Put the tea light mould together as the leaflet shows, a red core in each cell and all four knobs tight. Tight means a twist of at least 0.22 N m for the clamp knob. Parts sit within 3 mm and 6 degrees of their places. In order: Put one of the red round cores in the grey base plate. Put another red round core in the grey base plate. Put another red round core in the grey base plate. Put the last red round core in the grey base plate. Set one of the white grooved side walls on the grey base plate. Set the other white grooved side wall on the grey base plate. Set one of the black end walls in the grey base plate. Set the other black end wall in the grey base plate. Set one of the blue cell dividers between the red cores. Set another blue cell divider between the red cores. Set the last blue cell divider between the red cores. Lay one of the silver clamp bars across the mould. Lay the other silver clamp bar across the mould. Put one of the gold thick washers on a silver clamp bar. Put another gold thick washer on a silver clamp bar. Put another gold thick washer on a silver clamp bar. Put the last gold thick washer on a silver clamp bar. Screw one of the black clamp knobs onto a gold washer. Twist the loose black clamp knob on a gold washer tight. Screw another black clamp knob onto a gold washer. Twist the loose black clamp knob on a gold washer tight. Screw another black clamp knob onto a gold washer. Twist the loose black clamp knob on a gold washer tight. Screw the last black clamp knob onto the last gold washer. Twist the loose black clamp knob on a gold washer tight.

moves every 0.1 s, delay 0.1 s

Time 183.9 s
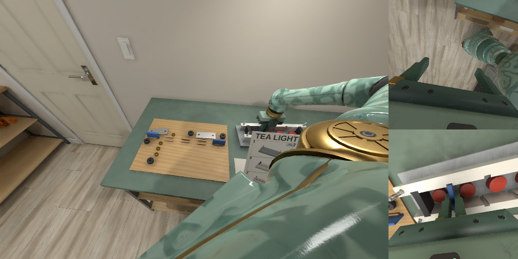C549 R593638364500600499600500497009e613539310 L396570246500600500599500487110e375529178 E463549

R499502500
hold
hold
hold
R500501500500500500514
hold
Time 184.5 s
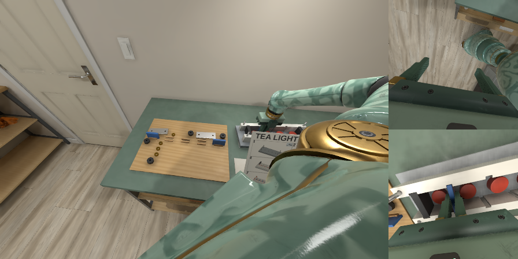C549 R593639364501600500600499497009e612540311 L396570246500600500599500487110e375529178 E463549

hold
R500499499
R500489499
R500472499e510497486
R495457498500494500500e512496480
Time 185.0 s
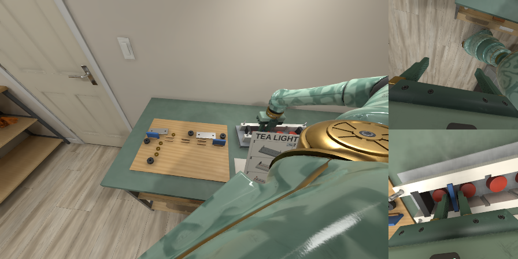C549 R593636364501600500600499497023e613539310 L396570246500600500599500487110e375529178 E463549

R486449496500483500500
R470458494499473500500
R452477491499465500500
R440492488499461500505
R436498487500460500500
